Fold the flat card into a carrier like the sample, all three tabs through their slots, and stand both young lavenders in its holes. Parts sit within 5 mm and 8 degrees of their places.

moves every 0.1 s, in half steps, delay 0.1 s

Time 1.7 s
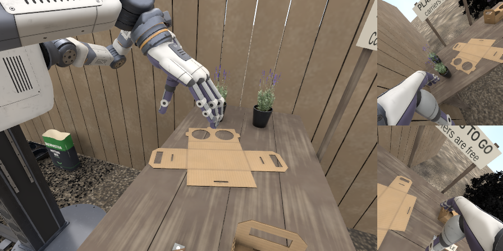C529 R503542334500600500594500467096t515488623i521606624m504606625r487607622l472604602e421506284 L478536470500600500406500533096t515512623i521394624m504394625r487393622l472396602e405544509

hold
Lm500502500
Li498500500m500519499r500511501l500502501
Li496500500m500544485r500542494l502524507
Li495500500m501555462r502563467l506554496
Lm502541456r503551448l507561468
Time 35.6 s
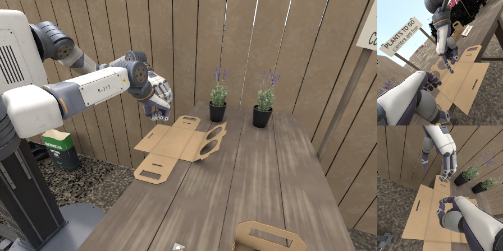C529 R477585389492599488556514582000t532578595i529610622m505540564r490538559l478537554e423535306 L471579431527595481440531574066t515493624i521412625m504411625r487412622l473412609e379567498

R556524434489478506500e503492510 L477514450475524492500t501490500i500504500m500502500
R549522442490480504500 L479514451473526492500t500497500i500502500
R533514461492486503500 L481512456474524494500t500503500i500501500
R517510479495492502500 L481510460478520496500
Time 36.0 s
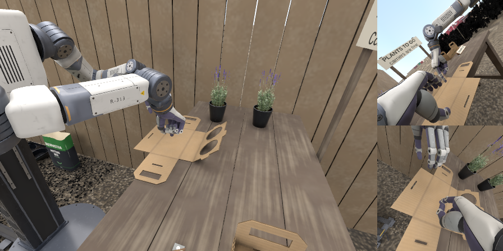C529 R486589378490598481545521587000t532578595i529610622m505540564r490538559l478537554e423534308 L467581421527589462454546576059t515487624i521415625m504413625r487413622l473412609e376571495

R507504492498496499500 L488506471484514496500
L493504484492508499500
R500498500500500500500 L497502492
R500500500
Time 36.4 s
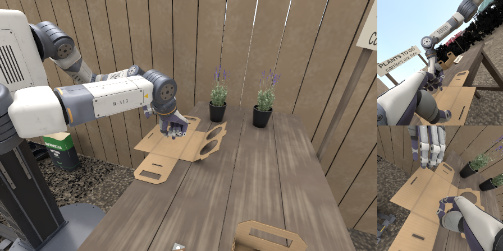C529 R487590376491597480542522588000t532578595i529610622m505540564r490538559l478537554e424534309 L465582416525584452461554575064t515493624i521414625m504413625r487413622l473412609e375575491

R500500500 L500500500
hold
hold
R501516503 L492528503
R502534505 L487556506
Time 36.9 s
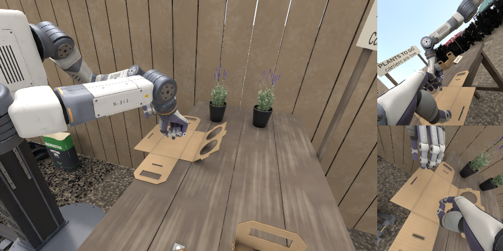C529 R487591376490597480542523588000t532578595i529610622m505540564r490538559l478537554e423535309 L464584416525584452461554575064t515493624i521414625m504413625r487413622l473412609e374576490

R500542506 L488572504
R501540503 L493570502
R499534497 L500572500
R498528495 L508566497
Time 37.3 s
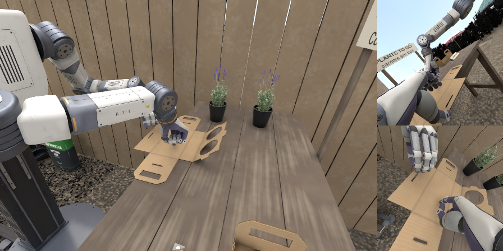C529 R488598377490597480542523588000t532578595i529610622m505540564r490538559l478537554e423538311 L463597416525584452461554575064t515493624i521414625m504413625r487413622l473412609e369579486

R497522492 L520538493
R496526490i500500499 L529508492
R497526490 L528476494500500500500
Ri500497501 L521456495
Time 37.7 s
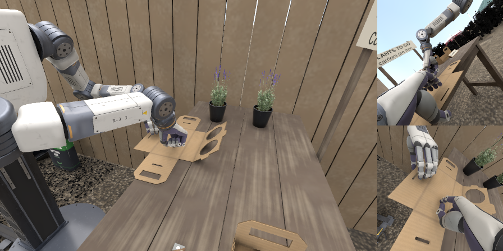C529 R487600376492598483543519588000t532578595i529614619m505540564r490538559l478537554e422541309 L467602415525584452461554575064t515493624i521414625m504413625r487413622l473412609e373582484

Ri499498501 L521448495
Ri499495503 L529448492
Ri500496502 L539450490t498495500
Ri500495502 L544454487t498492500
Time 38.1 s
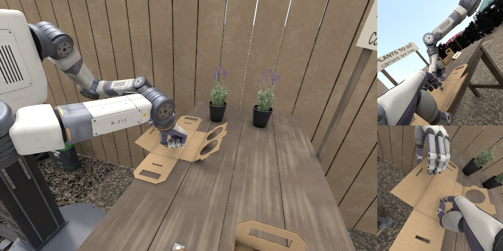C529 R487601375492598484543518589000t532578595i529615619m505540564r490538559l478537554e422541308 L471592414525584452461554575071t517499624i521414625m504413625r487413622l473412609e378580486

Ri500493503 L549464485t497490501
Ri500492503 L552476482t497489501
L556486484t497489500e562492501
Ri501490504 L556496484
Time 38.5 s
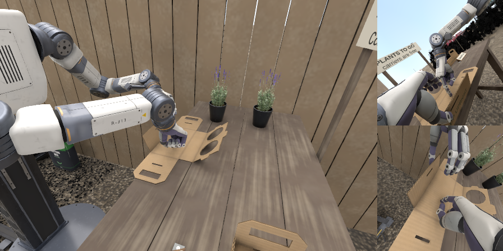C529 R487601376492598484543518588000t532578595i528614619m505540564r490538559l478537554e422541308 L481585410525584452461554575066t516495625i521414625m504413625r487413622l473412609e393578488

L554508483t496491500
Ri501489504 L545512485t496492500
R497520497i501488504 L512494496
L485468505
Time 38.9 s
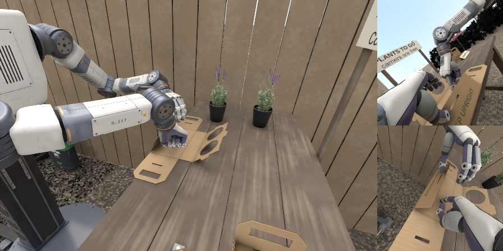C529 R487600376492598484543518588000t532578595i529614620m505540564r490538559l478537554e422541308 L489586408524584452461554575063t516492625i521414625m504413625r487413622l473412609e400578487

R496514499i500487504 L492444499504496501500
R500508500i501487504 L519438486510490506500t498498500
R503500503i501486504 L535456471517484511500t500502500
R503492503i501487504 L537484465522478515500t502506500
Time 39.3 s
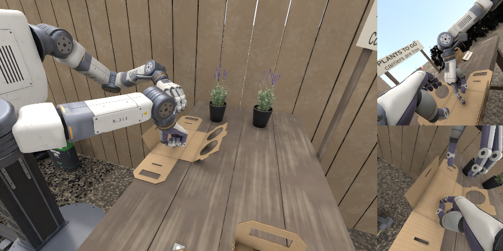C529 R488600377491598483543519588000t532578595i529610621m505540564r490538559l478537554e422541309 L489574407524587457456549575058t513486624i521414625m504413625r487413622l473412609e404573490

R499474502e508472507 L536498465524474516500
R498458499497498501500 L537498465523474518500
R499474487509498495500i500507498 L537498467522474520500t501502500
R498502473522500489500i500510497 L537502465522474520500
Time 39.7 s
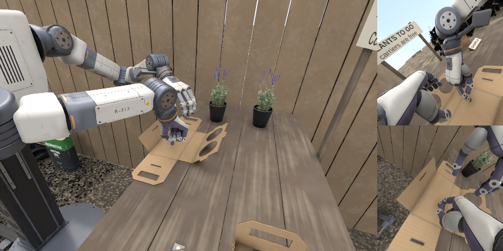C529 R488594377491598481542521588000t532578595i529599625m505540564r490538559l478537554e423537310 L497574400519595477438530573063t514492624i521414625m504413625r487413622l473412609e421566488

R496520462529500488500i500510497 L538502464520474519500
R496520462531500487500 L537500461520474521500
R495520464529500486500 L537500465519474523500
R496520466529500486500 L539502466518474524500
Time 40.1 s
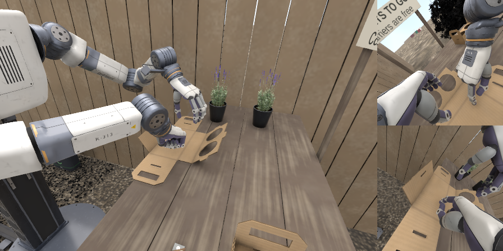C529 R487598370500600501543499590000t532578595i529610621m505540564r490538559l478537554e418544296 L504574393506600494422509562064t515492624i521414625m504413625r487413622l473412609e438565474

R496522466529500486500 L548502465518478524500
R498524467529500488500 L559500461519484527500
R498530478518500492500 L575500459521490530500
R499536491 L583500458520496532500
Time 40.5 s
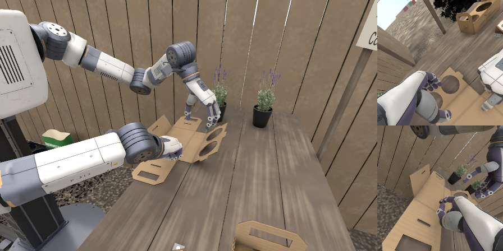C529 R487603364510597522542476588000t532578595i529610621m505540564r490538559l478537554e407558286 L516575385484598509415481549064t515492624i521414625m504413625r487413622l473412609e456558449

R498532499 L578506466517500528500
R498524499 L568512471514500525500
R498520495e498502499 L555526476512500520500
R497524492i499499501 L534550484509500516500
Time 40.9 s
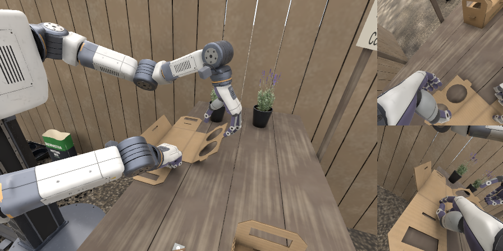C529 R487607364511597522541475588000t532578595i530611621m505540564r490538559l478537554e406560287 L529576380466592519420461546064t515492624i521414625m504413625r487413622l473412609e463548432

R497528492 L517570494506502511500
L508560501504502506500
Ri499494503 L506534500501500503500
L506516500
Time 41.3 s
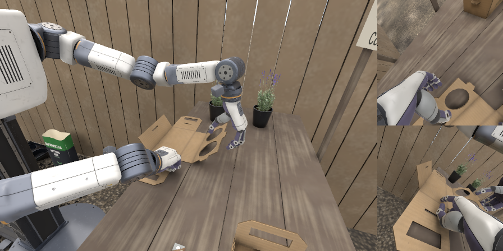C529 R486609362512596525541473587000t532578595i530618618m505540564r490538559l478537554e404561286 L531586378459588523424453544064t515492624i521414625m504413625r487413622l473412609e465543421

Ri498491504 L504506500
Ri498490504
Ri498489505
Ri498488505
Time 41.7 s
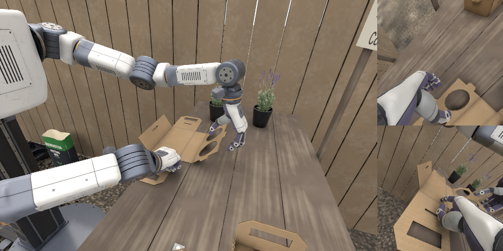C529 R486609362512596525541472587000t532578595i530618618m505540564r490538559l478537554e404561286 L532587378459588523423453544064t515492624i521414625m504413625r487413622l473412609e465543421

Ri498487505
Ri498486505
Ri498485505
Ri498484505
Ri498484505 L504504500
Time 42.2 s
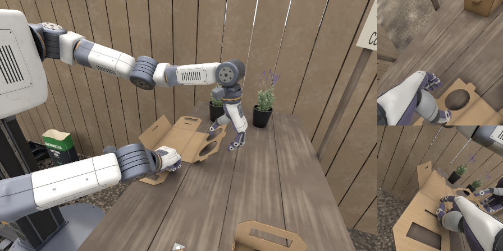C529 R486609363512596525541472587000t532578595i529616618m505540564r490538559l478537554e404561286 L532587378459588523423453544064t515492624i521414625m504413625r487413622l473412609e465543421

Ri498484505 L506504500
Ri498484506
Ri498483506
Ri498482506
Ri498481506 Li500499500l500499500
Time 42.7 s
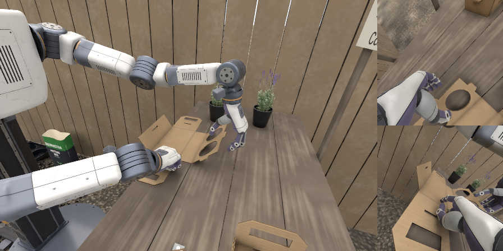C529 R486609363512596525541472587000t532578595i529615619m505540564r490538559l478537554e404561287 L532588378459588523423453544064t515492624i521414625m504413625r487413622l473412609e465543420

Ri498481506 L486510499502502501500
Ri498480507 L462518498502506501500
Ri498479507 L447516505
Ri498478507 L442504516
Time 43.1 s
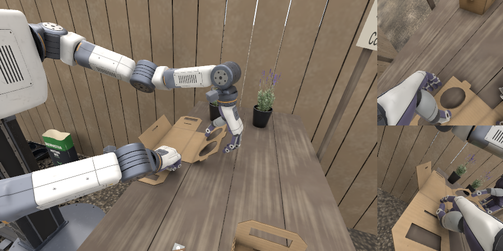C529 R486609363512596525541472587000t532578595i529614620m505540564r490538559l478537554e404561287 L527590378460588525424453546064t515492624i521413626m504413625r487413622l472410609e464547423

Ri497476507 L445486519498500499500
Ri497476506 L452468518
L455458516498500499500
Ri498476506 L455460516498500499500
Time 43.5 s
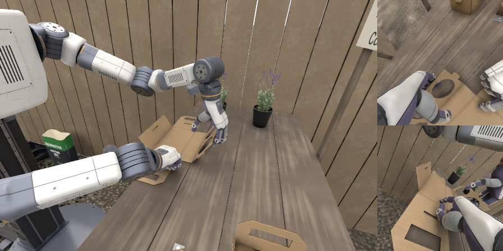C529 R486608363512596526541472587000t532578595i529612621m505540564r490538559l478537554e405561287 L516585382461589524424455546064t515492624i521413626m504413625r487413622l472410609e460555434

L452466518497500497500
Ri498476506 L450468519496500494500e490500556
L445476519496500494500i500501500e490486574
Ri497475506 L442484522496500494500e488484575
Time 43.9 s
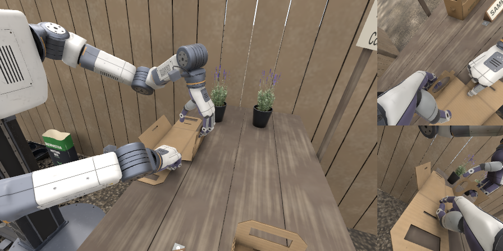C529 R487608363512596526541471586000t532578595i529612621m505540564r490538559l478537554e405561287 L505578386465591522422459547065t515492624i521412625m504413625r487412622l472410609e458557444

L439492523496500494500r501502500e481488574
L440498521494500493500i500502500e476490570
Ri497475505 L438504521494500493500e472498566
L440514521494500493500r501504500
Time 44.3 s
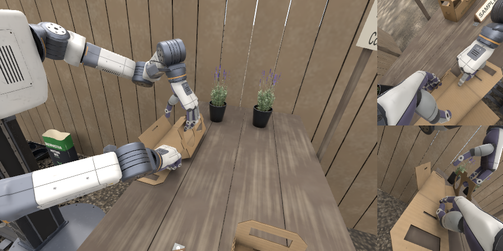C529 R487608363512596526541471586000t532578595i529611621m505540564r490538559l478537554e405561287 L493576390471594518420465549065t515493625i521413625m504413625r487410622l472410609e454554460

Ri497475505 L440522521494500493500r501505500
Ri497475505 L442526520494500493500
L448532518496500494500r500506499
L452540518498500495500
